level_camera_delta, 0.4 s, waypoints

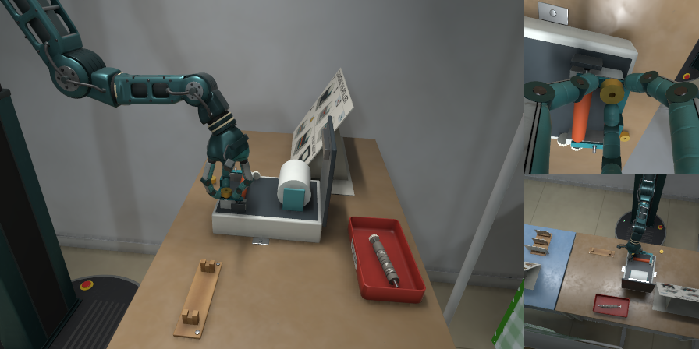R -73 465 731, -5 100 3, -92 -6 40, 32, tips 0 -25 153, 21 12 152, -21 12 152. Base. Camera 1353, 1 50 87, 100 -2 0

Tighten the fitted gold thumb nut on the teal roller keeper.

R500500500500500500476t500507500i493497500m507497500 B500500500
